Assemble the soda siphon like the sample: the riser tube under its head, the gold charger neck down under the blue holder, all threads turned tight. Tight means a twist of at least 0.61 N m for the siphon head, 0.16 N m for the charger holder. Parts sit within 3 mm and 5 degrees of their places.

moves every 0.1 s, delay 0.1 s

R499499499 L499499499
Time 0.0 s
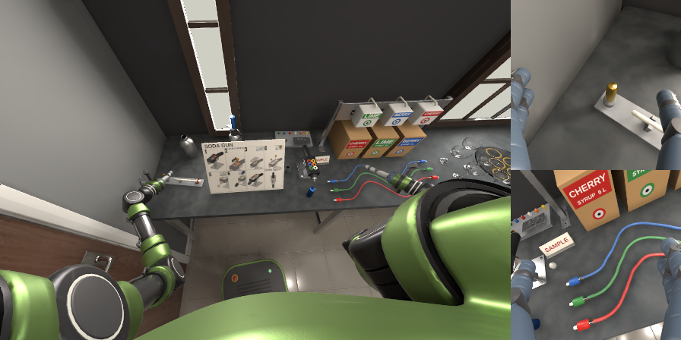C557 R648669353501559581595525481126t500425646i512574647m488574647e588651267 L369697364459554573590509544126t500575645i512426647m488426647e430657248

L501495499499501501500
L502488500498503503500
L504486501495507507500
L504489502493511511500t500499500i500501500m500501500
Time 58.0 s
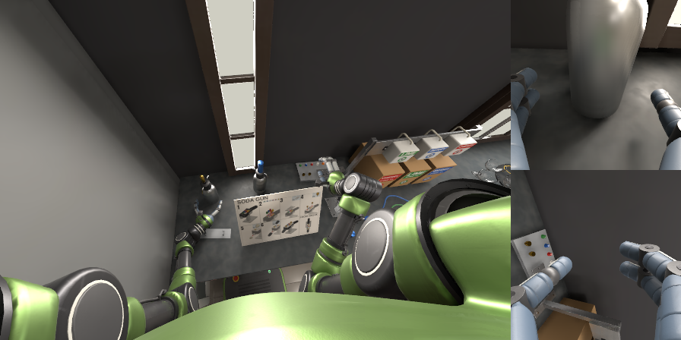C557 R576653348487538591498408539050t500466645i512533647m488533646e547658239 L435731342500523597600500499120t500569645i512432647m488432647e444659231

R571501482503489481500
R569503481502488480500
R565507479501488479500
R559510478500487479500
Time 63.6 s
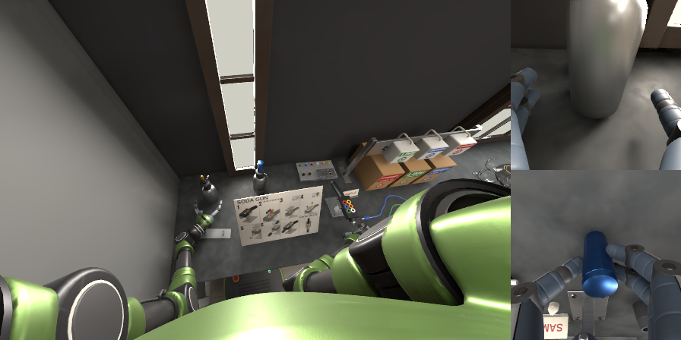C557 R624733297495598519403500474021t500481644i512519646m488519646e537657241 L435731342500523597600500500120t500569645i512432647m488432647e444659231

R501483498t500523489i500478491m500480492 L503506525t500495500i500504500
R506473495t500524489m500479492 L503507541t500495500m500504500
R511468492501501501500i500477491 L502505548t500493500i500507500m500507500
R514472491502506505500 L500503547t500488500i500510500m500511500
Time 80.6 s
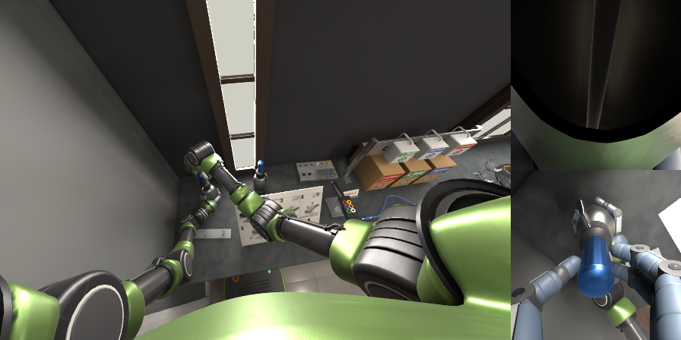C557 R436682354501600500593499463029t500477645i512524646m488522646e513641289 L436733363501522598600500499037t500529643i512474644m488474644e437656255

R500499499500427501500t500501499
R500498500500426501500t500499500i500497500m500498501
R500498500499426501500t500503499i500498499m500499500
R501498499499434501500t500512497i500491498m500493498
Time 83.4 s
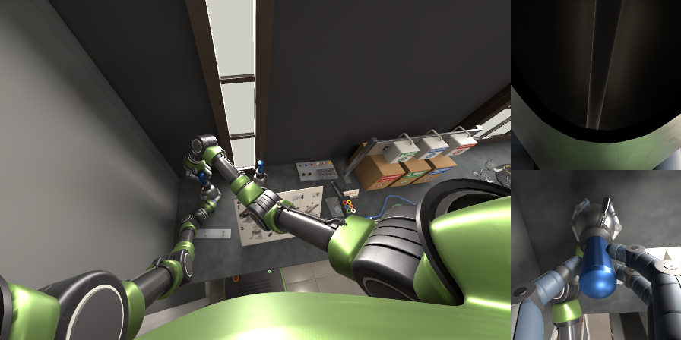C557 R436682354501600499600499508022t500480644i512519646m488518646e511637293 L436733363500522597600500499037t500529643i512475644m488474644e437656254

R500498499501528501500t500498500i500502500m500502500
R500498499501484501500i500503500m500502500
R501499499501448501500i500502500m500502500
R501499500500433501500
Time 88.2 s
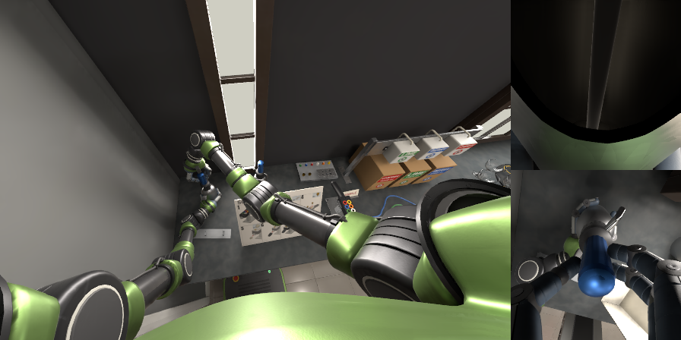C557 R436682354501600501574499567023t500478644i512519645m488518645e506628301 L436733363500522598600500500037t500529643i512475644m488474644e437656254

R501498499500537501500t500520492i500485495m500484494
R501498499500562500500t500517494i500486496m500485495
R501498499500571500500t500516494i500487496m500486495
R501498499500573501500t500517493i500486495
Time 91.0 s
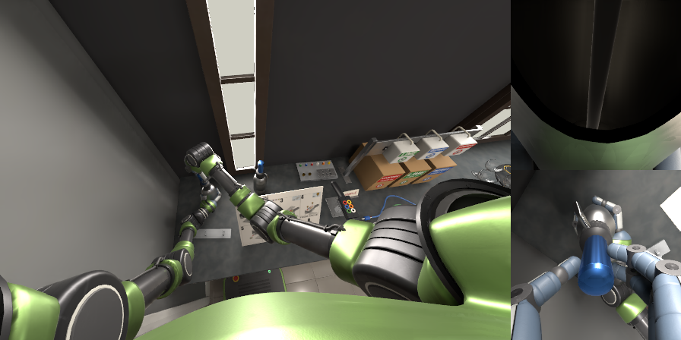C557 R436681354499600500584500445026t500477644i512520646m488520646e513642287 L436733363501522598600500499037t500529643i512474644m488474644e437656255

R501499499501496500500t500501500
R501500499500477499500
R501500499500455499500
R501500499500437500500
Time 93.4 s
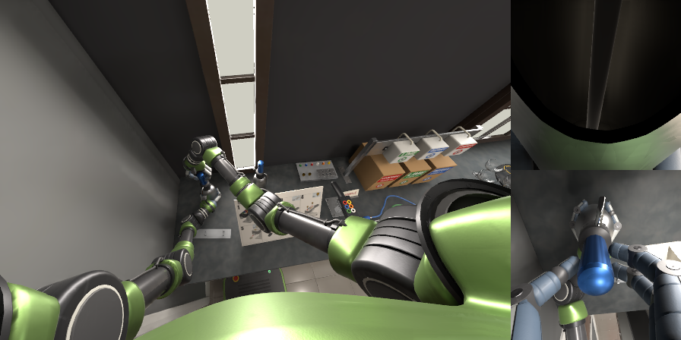C557 R436682354501600500598499522028t500476644i512522646m488521646e511636295 L436733363501522598600500499037t500529643i512474644m488474644e436656254

R501498499499434501500t500515495i500488496m500488496
R500498499499473501500t500526489i500481492m500481492
R500498499500517501500t500519493i500485495m500487496
R501498499500553501500t500516494i500486495
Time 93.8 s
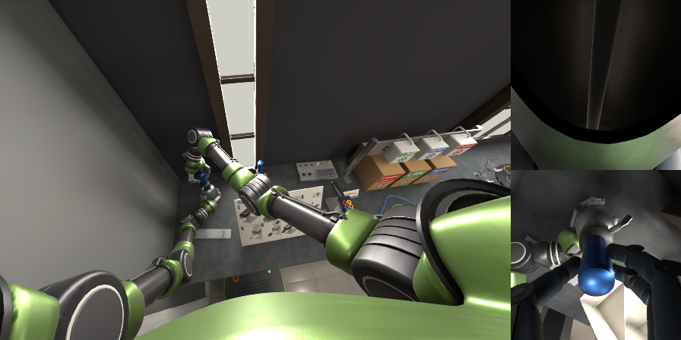C557 R436682354501600500559499580021t500479644i512518645m488517645e504624304 L436733363500522598600500500037t500529643i512474644m488474644e437656254

R502498499500568501500t500515495i500487496
R502498499500573501500t500514495m500489496
R501498499500574501500t500511496i500491497m500492497
R500498500501574501500t500504499i500497499m500497499
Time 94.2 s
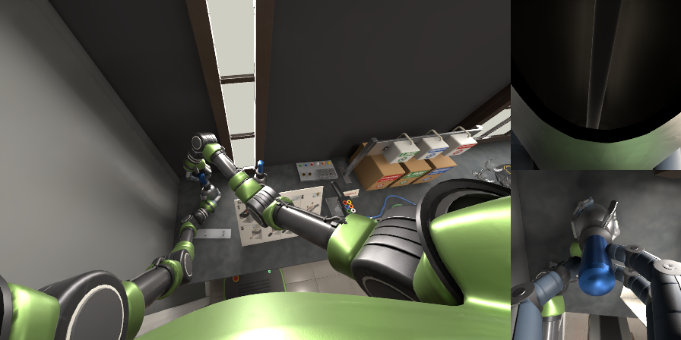C557 R436682354501600500596499528021t500479644i512518646m488517645e510635296 L436733363500522597600500499037t500529643i512474644m488474644e436656254

R499498500501566501500t500499500i500501500m500501500
R500498500501527501500t500499500i500503500m500503500
R500498499501483501500m500502500
R501499499501448501500
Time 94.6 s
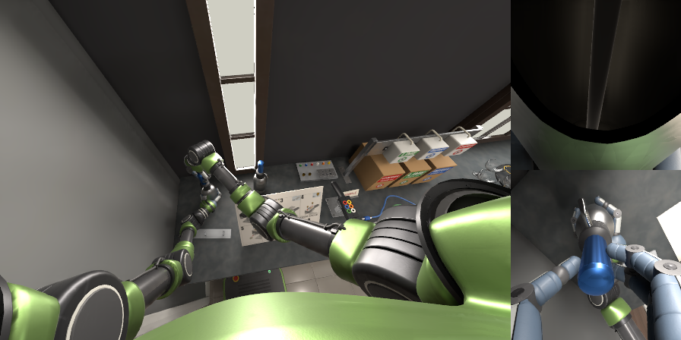C557 R436682354500600499591499459025t500477644i512519646m488519646e513641288 L436733363500522598600500500037t500529643i512474644m488474644e437656255

R501500500500432501500
R501499499500427501500
R501499499500426501500t500497501i500499501m500500501
R501498499500426501500t500507498i500494499m500495499
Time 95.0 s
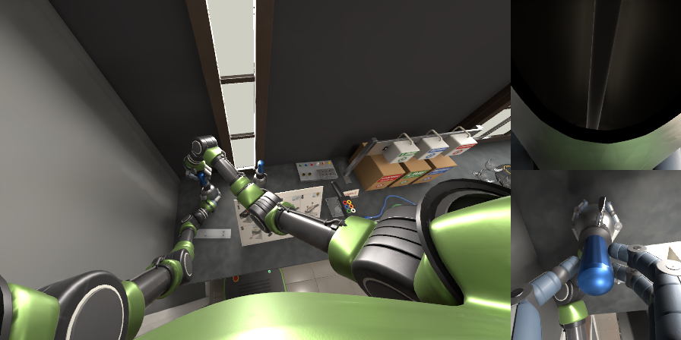C557 R436682354501600500598499522026t500476644i512521646m488519646e511636295 L436733363500522598600500500037t500529643i512474644m488474644e436656255

R501498499499434501500t500518494i500486496m500486496
R500498499499473501500t500527489i500480492m500480492
R500498499499518501500t500522491i500483493m500484494
R501498499500553500500t500519493i500484494m500485495
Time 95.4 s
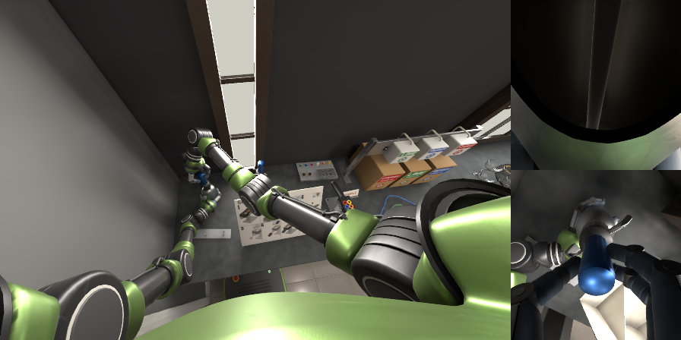C557 R436682354500600500559500580021t500480644i512518646m488517645e504624303 L436733363500522598600500500037t500529643i512474644m488474644e437656254

R502498499500568500500t500515495i500487496m500487496
R501498499500572501500t500513495i500488496m500489496
R501498500500573501500t500512496i500489496m500490496
R500498500501574501500t500510497i500491497m500492497
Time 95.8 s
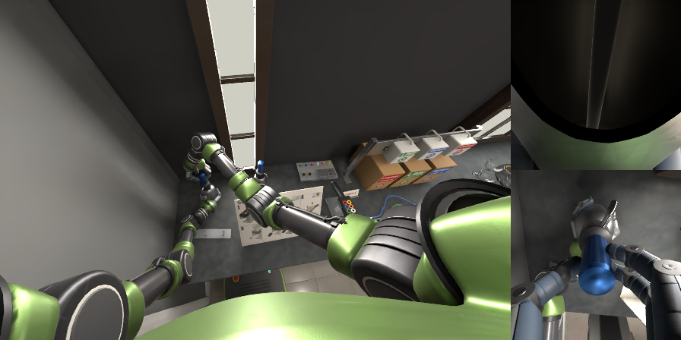C557 R436682354501600500596499528021t500479644i512518646m488517646e510635296 L436733363500522597600500499037t500529643i512474644m488474644e436656254

R500498500501570501500t500509497i500492497
R500498500502551501500i500493498m500493498
Rt500509498m500494498
R501498500502511501500
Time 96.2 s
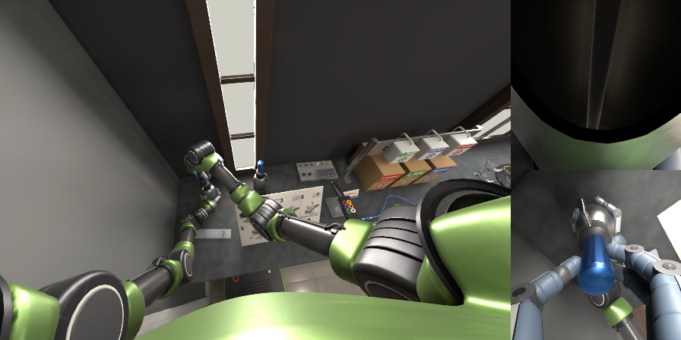C557 R436682354500600499589499454022t500479644i512518646m488517646e513641288 L436733363500522597600500500037t500529643i512474644m488474644e437656254

Rt500508498i500493498
Ri500494498m500494498
R501498500500500500500t500506498i500495498m500495498
R501498499500488500500t500503499i500497499m500498499
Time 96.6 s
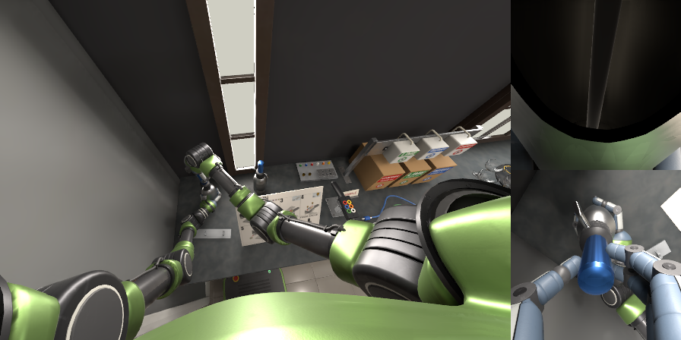C557 R436682354499600500584501445022t500479645i512518646m488517646e513642287 L436733363501522597600500499037t500529643i512474644m488474644e437656254

R501499499500466499500t500501500i500499500m500499500
R502499499500445499500t500499500i500501500m500501500
R502499499500432500500t500497500i500503500m500503500
R501499500499427501500m500503500
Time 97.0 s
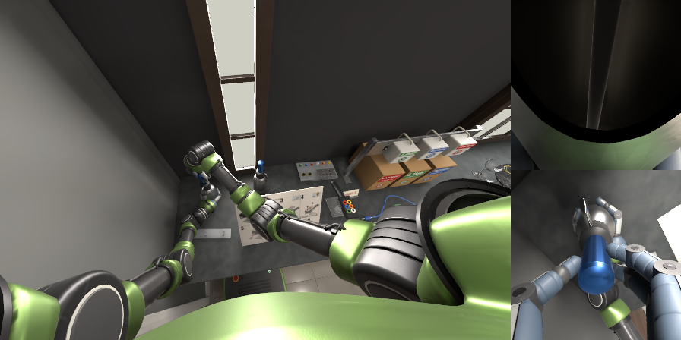C557 R436682354501600500596499471024t500477645i512519646m488518646e513640289 L436733363500522598600500500037t500529643i512474644m488474644e437656255

R501499499499426501500
R500498499499426501500t500504499i500497499m500497499
R501498499499426501500t500513496i500489497m500490497
R500498499499451501500t500502501i500498501m500500501
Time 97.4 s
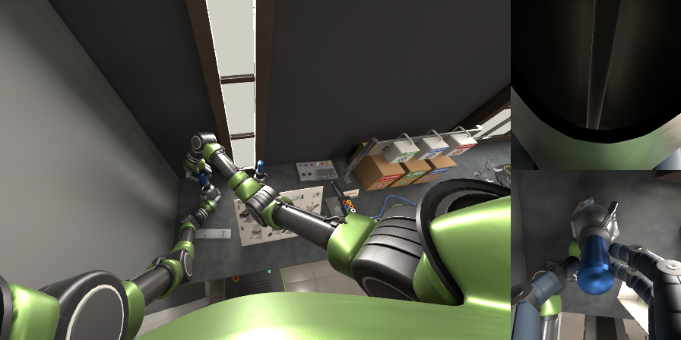C557 R436682354501600501586499551028t500475645i512521646m488520646e508632299 L436733363500522598600500500037t500529643i512474644m488474644e436656254

R501498499499495501500t500503500i500498500m500499500
R501499499499537501500t500511496i500492497m500492497
R502500499500562500500t500517493i500487495m500487495
R501499499500571500500t500513495i500490496m500490496
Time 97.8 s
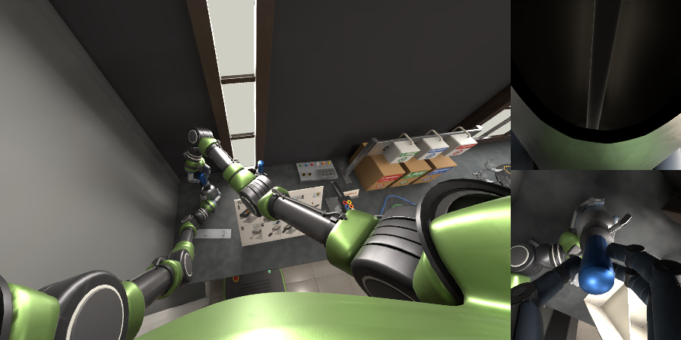C557 R436682354500600500571500571023t500478645i512519646m488518646e506627302 L436733363501522598600500499037t500529643i512474644m488474644e437656254

R501499499500574501500t500512496i500491497m500490497
R500498499501574501500t500506499i500495499m500495499
R500499499501574501500t500499500i500499500m500499500
R500498499501549501500t500499500i500502500m500502500
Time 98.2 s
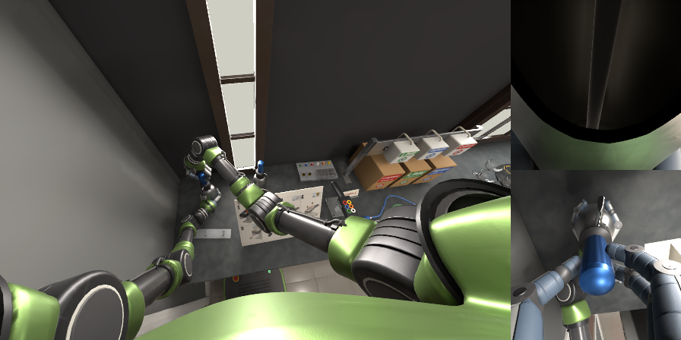C557 R436682354501600499600499498022t500479644i512518646m488518646e512638292 L436733363500522597600500499037t500529643i512475644m488474644e437656254

R500499499501505501500t500498500i500503500m500503500
R501499500501463501500
R502499500501438500500
R501499500500429501500
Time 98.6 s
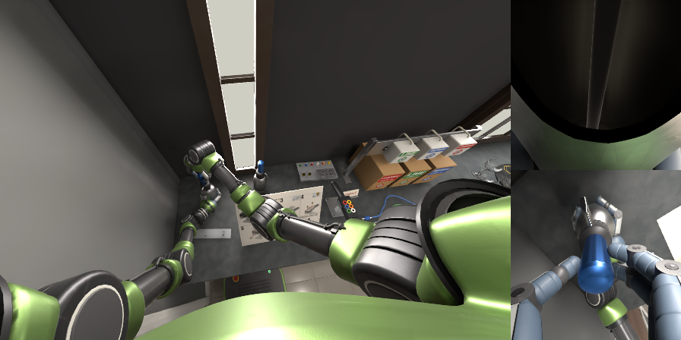C557 R436682354501600500596499473027t500476645i512521646m488520646e513640290 L436733363501522598600500499037t500529643i512474644m488474644e437656255

R500499499500427501500t500500499
R500498499499426501500t500502500i500499500m500499500
R501498499499426501500t500510497i500493498m500493498
R501498499499451501500t500519493i500485495m500486495
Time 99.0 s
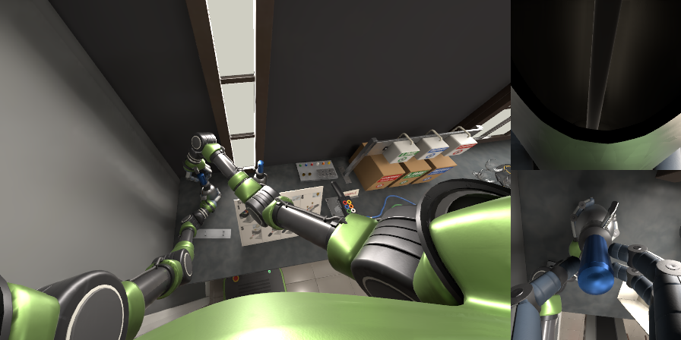C557 R436682354501600501586499551028t500476644i512521646m488521646e508632299 L436733363501522598600500499037t500529643i512474644m488474644e436656254

R501498499499496501500t500524489i500481493m500482493
R501498499500538501500t500520491i500484494m500485494
R501498499500562500500t500518493i500485495m500485495
R502498499500571501500t500517494i500486496m500486496
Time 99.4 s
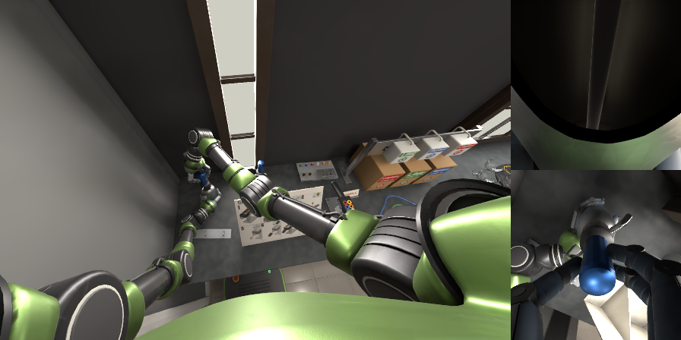C557 R436682354501600500571499570021t500480643i512518645m488518645e506627302 L437733363501522598600500499037t500529643i512475644m488474644e437656254

R501498499500573501500t500516495i500487496m500487496
R500498500501574501500t500508497i500493498m500494498
R500498500501574501500t500501500i500501500m500500499
R500498500501550502500t500499500i500502500m500502500
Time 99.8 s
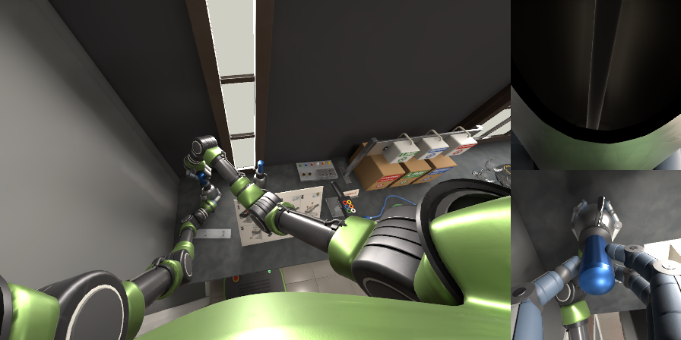C557 R436682354501600499600499498021t500479644i512518646m488517645e512638292 L436733363500522597600500499037t500529643i512475644m488474644e436656254

R500498499501506502500i500502500m500502500
R501499499501464501500t500500499
R501499499501438500500
R501500500500429500500t500501499
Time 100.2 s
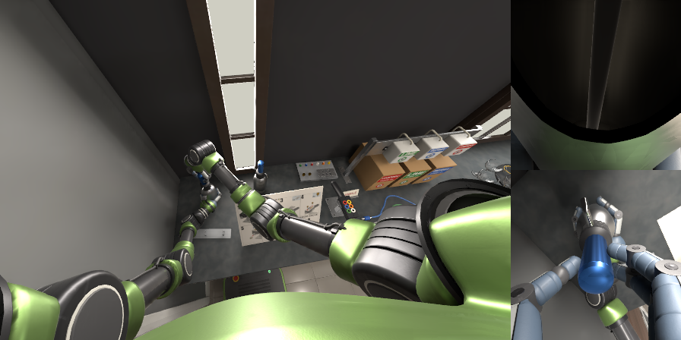C557 R436681354500600500596500473026t500477644i512520646m488519646e513640290 L436733363501522598600500500037t500529643i512474644m488474644e437656255

R500499500500427501500t500502499
R500498499499426501500t500502500i500498500m500498500
R500498499499426501500t500513497i500489497m500490497
R501498499499451501500t500523491i500481493m500482493
